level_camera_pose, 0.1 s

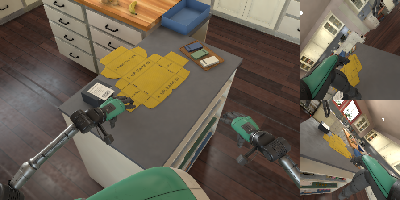R 312 814 534, -3 91 40, -46 -37 81, 96, tips 15 -12 123, 21 106 124, 4 106 125, -13 107 122, -28 104 102. L -112 809 610, 15 91 39, -69 37 -62, 96, tips 15 12 123, 21 -106 124, 4 -106 125, -13 -107 122, -28 -104 102. Base. Camera 1871, 0 76 65, 100 0 0
R578704384497591540454463581096t500500500i500500500m500500500r500500500l500500500 L472702402515591539431537438096t500500500i500500500m500500500r500500500l500500500 B500500500

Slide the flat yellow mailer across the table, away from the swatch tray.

B505471553
